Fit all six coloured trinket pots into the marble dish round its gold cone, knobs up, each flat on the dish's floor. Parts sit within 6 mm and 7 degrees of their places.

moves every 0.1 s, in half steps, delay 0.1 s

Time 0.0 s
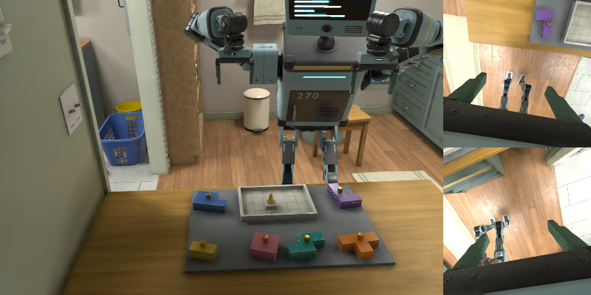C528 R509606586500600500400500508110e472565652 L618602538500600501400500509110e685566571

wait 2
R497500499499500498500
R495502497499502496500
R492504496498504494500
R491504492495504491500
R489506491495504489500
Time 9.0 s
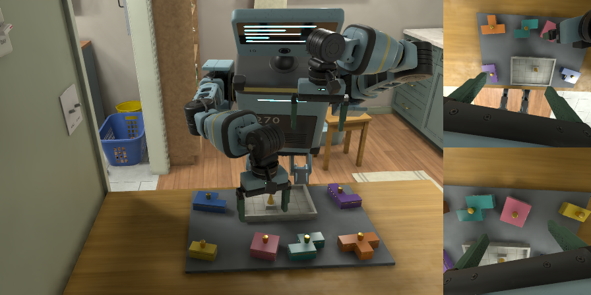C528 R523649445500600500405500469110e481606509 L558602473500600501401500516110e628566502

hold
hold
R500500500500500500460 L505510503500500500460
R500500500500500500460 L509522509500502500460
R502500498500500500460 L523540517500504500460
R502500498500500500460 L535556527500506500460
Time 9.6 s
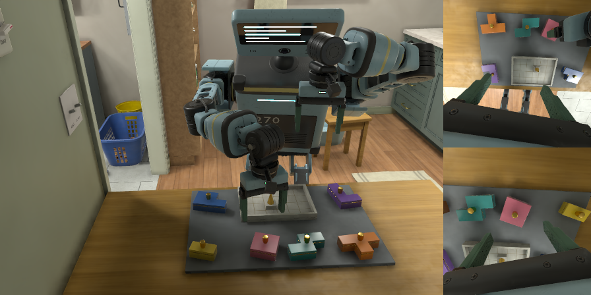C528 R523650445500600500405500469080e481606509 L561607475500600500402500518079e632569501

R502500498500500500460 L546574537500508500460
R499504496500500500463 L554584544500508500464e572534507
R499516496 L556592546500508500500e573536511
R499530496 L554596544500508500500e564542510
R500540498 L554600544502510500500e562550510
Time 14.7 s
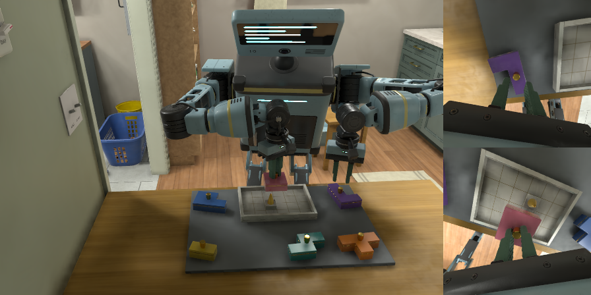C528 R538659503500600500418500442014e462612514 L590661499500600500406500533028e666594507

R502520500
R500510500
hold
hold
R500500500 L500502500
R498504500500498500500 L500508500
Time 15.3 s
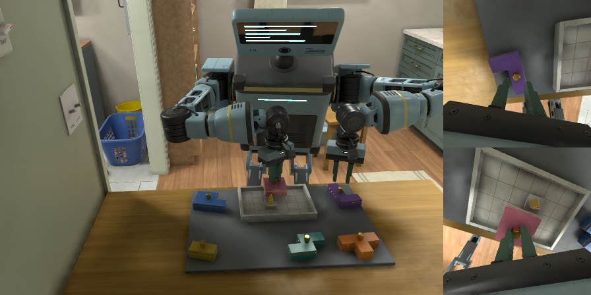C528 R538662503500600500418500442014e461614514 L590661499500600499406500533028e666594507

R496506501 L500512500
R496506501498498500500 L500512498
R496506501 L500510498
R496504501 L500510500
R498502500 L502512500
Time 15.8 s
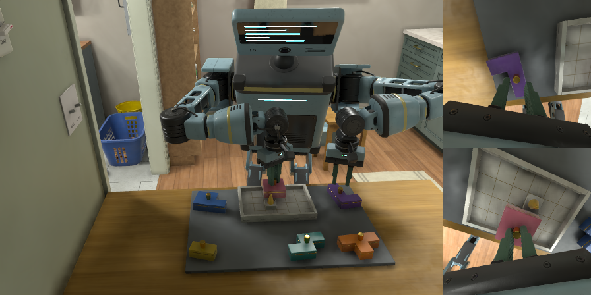C528 R537663503500600499419500441014e460615514 L590664499500600500406500533028e666596507

R500502500 L502512498
R500504500 L500512498
R500506500 L500512500
R500508500 L500512500
R500508502 L500510500
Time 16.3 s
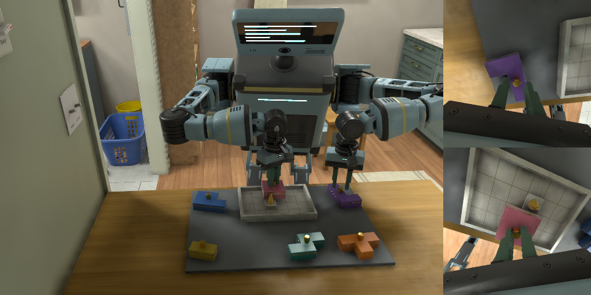C528 R537665503500600500419500441014e460616515 L590668498500600500406500533028e666597506

R502508500 L500510500
R502508500 L500512500
R502508502 L500512500
R500508502 L500510500
R500510500
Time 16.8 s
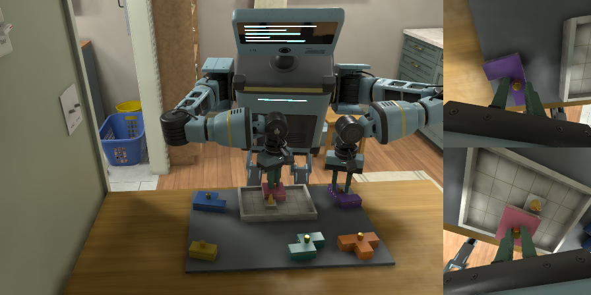C528 R537667503500600499419500441014e460617515 L590671498500600500406500533028e666599506

R500510500
L500500500
hold
hold
R500502500500500500514 L500500500502500500472
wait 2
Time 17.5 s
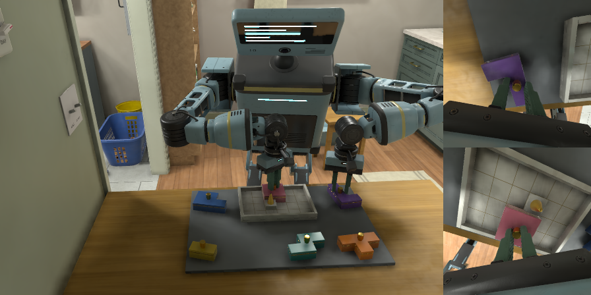C528 R537668503500600500419500441027e461618515 L590671498500600500406500533015e665599506

hold
R500494500 L500496500
R500480500 L500480500
R500466500 L500462498
R498452500 L498440498
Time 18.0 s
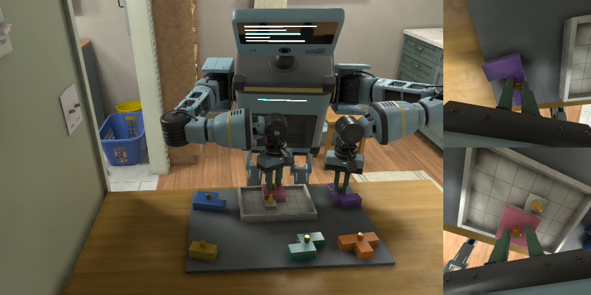C528 R537665503500600500419500441028e461616514 L590667498500600500406500533015e666598506

R489450498 L493430497500494500500
R469466495500498500500 L483432493500480500500e484460499
R450484492 L465446485500464500500e466458487
R434494490e444492527 L448468476500446498500
R425498488 L436486470498432500500
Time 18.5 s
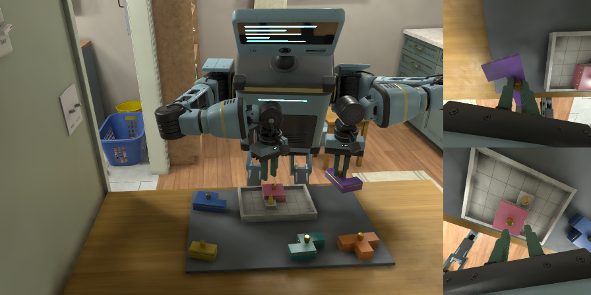C528 R530657502500600499420500440028e452612518 L585652496500600500401500514015e659588504

R419502487500498500500 L432496468498426500500
R419502487 L430500469500424500500
R419500489 L428500469500424500500e427484473
R419500489 L430500469498424500500e430484479
R419500489500498502500 L432498468498426500500e430486483
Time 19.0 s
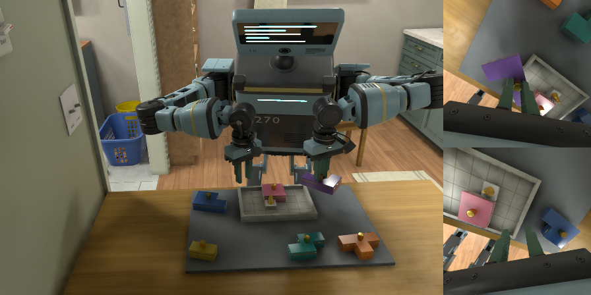C528 R508657498501600500420500439028e435612530 L566651487501600500415501448015e640584496

R419502487 L437504472498430502500e435492486
R421508488 L448514476498442500500
R429514489 L463526484500458500500
R446522490500498500500 L480536491500478500500
R467526495e485504521 L493542495498492500500
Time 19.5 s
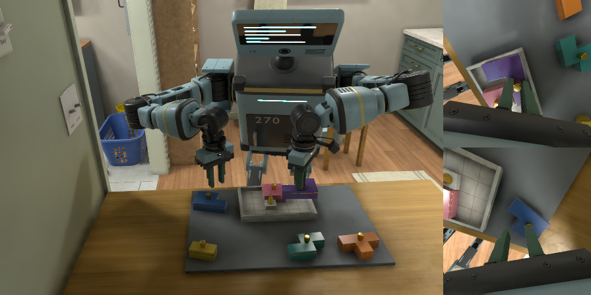C528 R488659495500600500421500439028e425614541 L552655481501600500453501412015e626585493

R484522499 L500536498
R494514499 L500524500
hold
L500502502
R502500500
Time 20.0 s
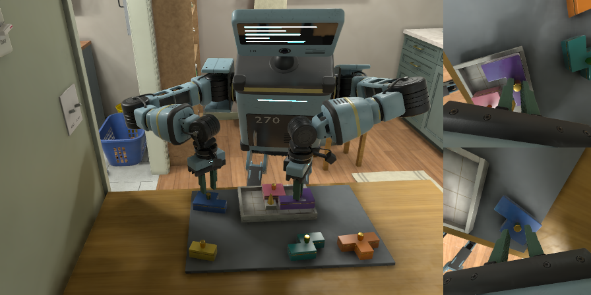C528 R485663494500600500422500438028e424614543 L551662481501600499454500411015e626588492

hold
hold
hold
R500504500 L498502500
R500508500 L496506501
R498510500 L496508501
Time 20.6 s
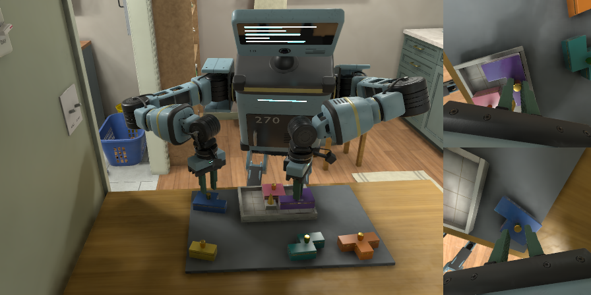C528 R485664494500600500422500438028e424615542 L551663481501600499454500411015e625588492

R498510502
R498510502 L500504500
R498510500 L500506500
R498510500 L500510500
R500512500 L500510500
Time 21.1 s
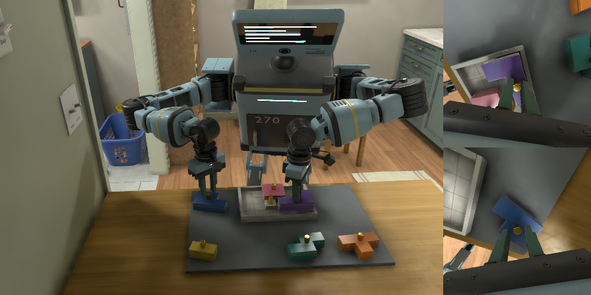C528 R484667495500600500422500438028e424616543 L551665481501600499454500411015e625589491

R500512500 L500510500
R500510500 L502508500502500500500
R500510500 L502508500
R500510500 L502508498
R500508500 L500510498
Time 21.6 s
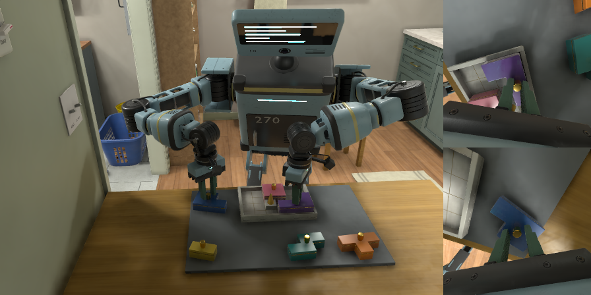C528 R484670495500600500422500438028e424618543 L551667481501600500454501411015e625591491

L500510500
hold
hold
R500498500500500500472 L500502500500500500514
hold
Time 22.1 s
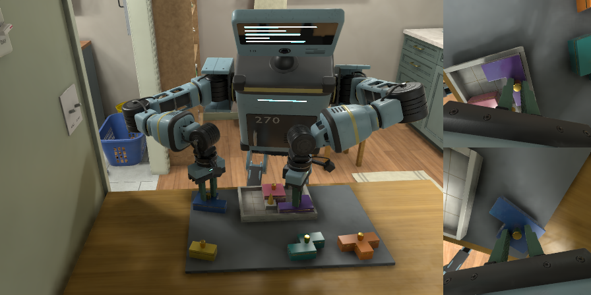C528 R484670495500600500422500438028e424618543 L551669481501600500454500411015e625592491

R500500500
hold
R500500500 L500498500
R500490500 L500488500
R500472500 L500474500
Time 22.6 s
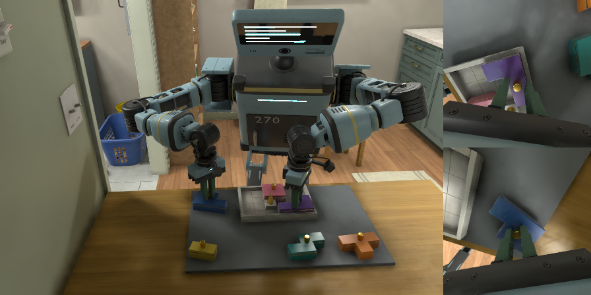C528 R484670495500600500422500438014e424617543 L551669481501600500454500411029e625592491

R502450500500502500500 L500460498500502500500
R504432501500504500500 L501450496500504500500e503472508
R514428502500514500500 L501458484500512500500e501478506
R529436504500530500500 L501476467500522500500
R549456504500552500500e525476468 L500492449500532500500
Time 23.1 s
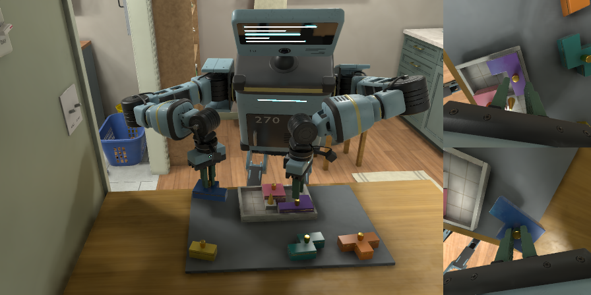C528 R486655495500600500417500445014e425611540 L551658478501600500448500415029e626587492

R566478508500572500500e534480460 L500498437500542500500
R577492510502582500500e541488455 L501500431500546500500
R579498512502586500500e545492454 L501500429500548500500
R579500512500588500500e551492453 L501502431500548500500
R579500510500586500500e554492455 L501500429500548500500
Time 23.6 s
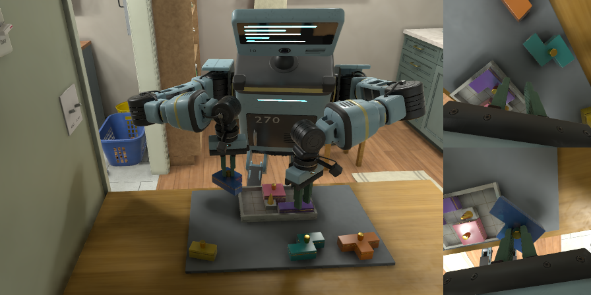C528 R505651498500600500401500511014e437607529 L551658461500600500419500441029e622592490

R568506509500574500500e543496465 L501504431500548500500
R552514508500558498500 L500508433498546500500
R533524505500538498500 L500518447498538500500
R514532502500518500500 L500526462500528500500
R504530501500506500500 L501524478500516500500
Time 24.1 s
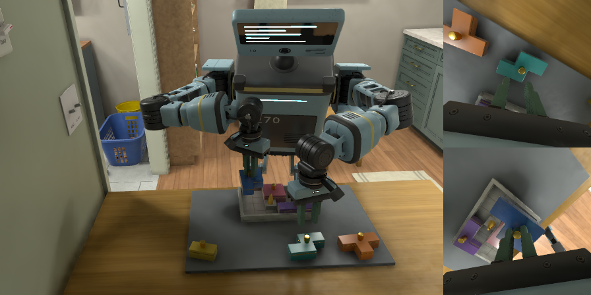C528 R519655500500600500420500560014e445609522 L551661445500600500403500477029e614599489

R500524500 L500518490
R498514500 L500510498
hold
R500500500
L500500500
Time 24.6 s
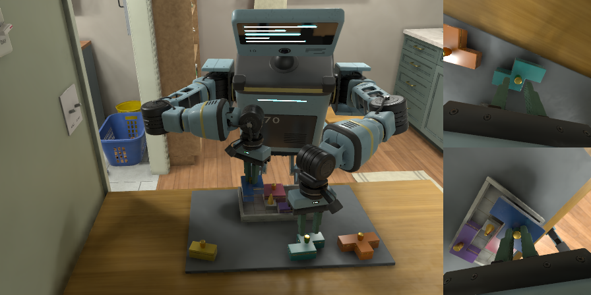C528 R519659500500600500421500561014e445611522 L551664443500600500402500481029e613600489

hold
R500500500 L500502500
R500504500 L500506500
R500508500500502502500 L500510500
R500510500 L498510500
R500510500 L498510500
R500510500 L498510500
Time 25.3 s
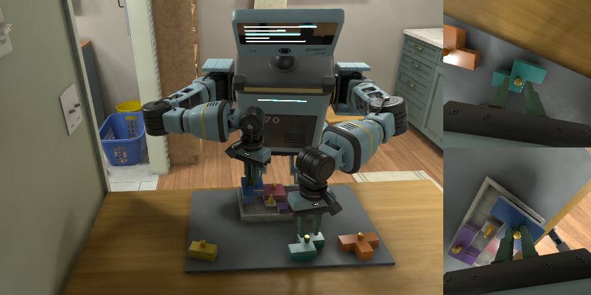C528 R519661500499600500421499562014e445612522 L551666443500600500402500481029e613601489

R500510500 L500508500
R500510500 L500508498
R500510500 L500508498
R500510500 L500510500
R500510500 L500508500
